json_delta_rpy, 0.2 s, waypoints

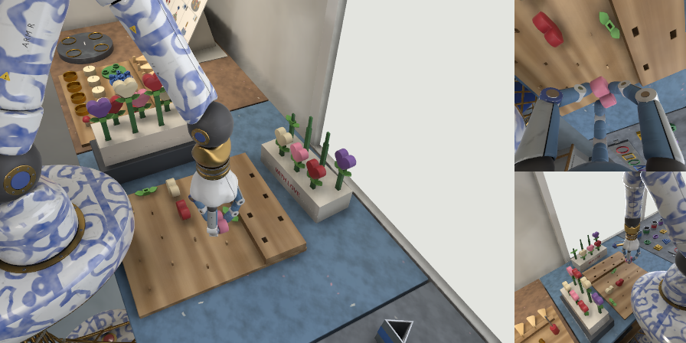R 364 -92 115, 1 0 -100, 41 -91 0, 25, tips 0 -21 145, 19 11 146, -17 9 145. Base. Camera 129 -568 792, 40 58 -71, 84 -54 4

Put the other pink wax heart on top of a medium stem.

{"arm": {"position": {"x": 40.8, "y": 22.7, "z": 23.8}, "rotation": {"roll": -0.5, "pitch": 0.2, "yaw": 1.0}, "grip": 0.07, "thumb": {"thumb_x": 0.0, "thumb_y": 2.9, "thumb_z": -0.9}, "index": {"index_x": -6.9, "index_y": -3.8, "index_z": -3.1}, "middle": {"middle_x": 3.5, "middle_y": -1.5, "middle_z": -1.3}}}
